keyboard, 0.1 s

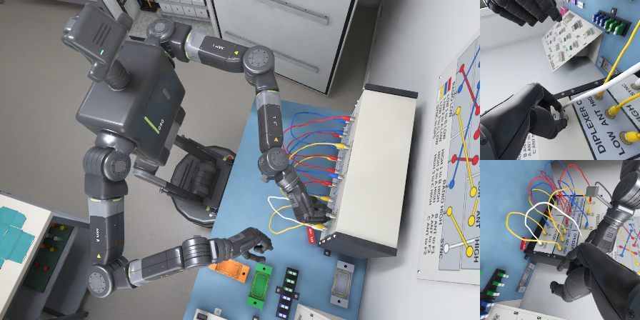R -31 912 33, 63 64 -44, 57 0 82, 12, tips 15 28 124, 15 66 125, 6 43 74, -10 40 66, -22 39 59. L 149 865 134, 88 44 -16, 17 3 99, 1, tips 13 -35 124, 17 -57 125, 7 -45 63, -10 -43 56, -22 -42 51. Base. Camera 1150, -11 93 34, 99 12 0

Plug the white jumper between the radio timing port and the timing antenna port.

L> x1 index 1 1 -1
